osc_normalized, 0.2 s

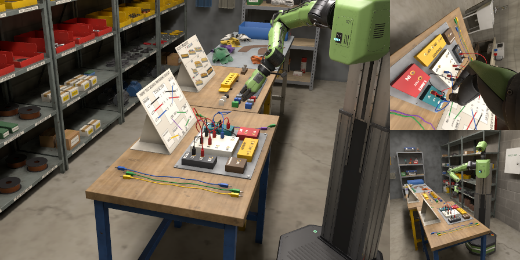R 303 -358 1004, 15 -60 -79, 82 52 -23, 3, tips 15 34 124, 16 59 125, 6 44 74, -10 40 65. Base. Camera 1469 1202 1676, -46 -79 -40, -87 50 1

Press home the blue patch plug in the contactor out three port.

[0.028, 0.173, -0.036, 0.089, -0.090, 0.079, 1.00, 0.000, 0.036, -0.009, 0.007, -0.034, -0.008, -0.004, 0.002, -0.008, 0.000, 0.005, -0.008, 0.000, 0.000, 0.000]
